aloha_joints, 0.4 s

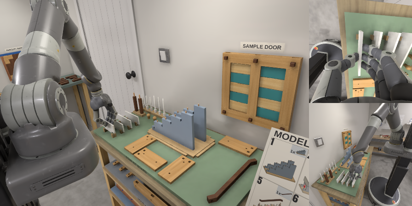R joints -67 49 -5 100 -10 32 47, 335 503 100, 10 2 -99, 98 19 10, 1, tips 0 -14 175, 30 9 178, 0 9 178, -30 9 178. Torso joints 881. Base. Camera 93 -557 647, 43 81 -41, 86 -50 -11
[-1.177, 0.858, -0.086, 1.740, -0.182, 0.565, 0.823, 0.00, 0.000, -0.014, 0.175, 0.030, 0.009, 0.178, 0.000, 0.009, 0.178, -0.030, 0.009, 0.178, 0.881, 0.000, 0.000, 0.000]

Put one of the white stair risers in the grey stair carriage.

[-1.049, 0.715, 0.000, 1.759, -0.274, 0.703, 0.516, 0.00, 0.000, 0.012, 0.160, 0.030, -0.005, 0.171, 0.000, -0.005, 0.171, -0.030, -0.005, 0.171, 0.881, 0.000, 0.000, 0.000]
